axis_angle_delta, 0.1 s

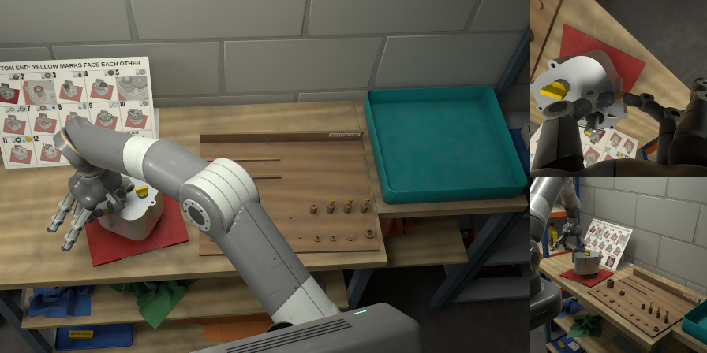R 612 403 166, 0 0 -100, -46 89 0, 11, tips 0 -18 157, 30 120 161, 0 16 160, -30 121 160. Base. Camera -160 240 1441, 52 -15 -84, -21 -98 4

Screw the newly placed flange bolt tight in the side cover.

position: -0.1 0.1 0.0; rotation: 0.00 0.09 1.00 0.2; gripper: 1.1; thumb: 0.0 0.0 0.0; index: 0.0 0.4 -0.4; middle: 0.0 0.0 0.0; ring: 0.0 0.3 -0.3
base: 0.0 0.0 0.0
